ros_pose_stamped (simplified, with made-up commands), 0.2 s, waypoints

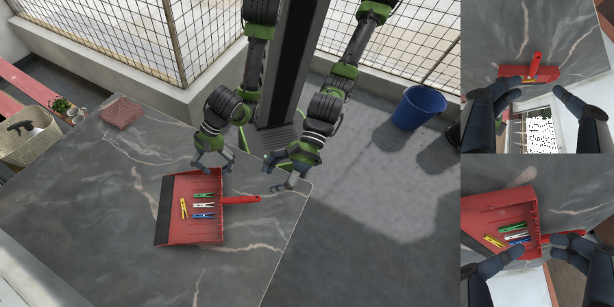R 520 -481 93, 52 5 -85, 19 97 17, 34, tips 0 -26 129, 12 25 131, -12 25 131. L 602 -334 156, 9 -66 -75, 98 -7 17, 49, tips 0 34 146, 12 -33 147, -12 -33 146. Camera 874 -507 767, -52 11 -84, 22 98 -1
right_pose: {position: {x: 0.5195, y: -0.4814, z: 0.0933}, orientation: {x: 0.114, y: 0.955, z: 0.057, w: 0.267}}
right_gripper: {position: 0.0343}
right_thumb: {thumb_x: 0.0000, thumb_y: -0.0262, thumb_z: 0.1293}
right_index: {index_x: 0.0115, index_y: 0.0252, index_z: 0.1309}
right_middle: {middle_x: -0.0115, middle_y: 0.0252, middle_z: 0.1308}
left_pose: {position: {x: 0.6025, y: -0.3341, z: 0.1563}, orientation: {x: 0.703, y: 0.617, z: -0.195, w: 0.295}}
left_gripper: {position: 0.0494}
left_thumb: {thumb_x: 0.0000, thumb_y: 0.0336, thumb_z: 0.1455}
left_index: {index_x: 0.0115, index_y: -0.0330, index_z: 0.1468}
left_middle: {middle_x: -0.0115, middle_y: -0.0327, middle_z: 0.1464}

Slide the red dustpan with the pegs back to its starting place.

right_pose: {position: {x: 0.5196, y: -0.4811, z: 0.0931}, orientation: {x: 0.113, y: 0.956, z: 0.059, w: 0.266}}
right_index: {index_x: 0.0115, index_y: 0.0253, index_z: 0.1308}
right_middle: {middle_x: -0.0115, middle_y: 0.0250, middle_z: 0.1311}
left_pose: {position: {x: 0.6071, y: -0.2754, z: 0.1892}, orientation: {x: 0.692, y: 0.631, z: -0.189, w: 0.296}}
left_gripper: {position: 0.0498}
left_thumb: {thumb_x: 0.0000, thumb_y: 0.0336, thumb_z: 0.1454}
left_index: {index_x: 0.0115, index_y: -0.0331, index_z: 0.1467}
left_middle: {middle_x: -0.0115, middle_y: -0.0325, middle_z: 0.1464}
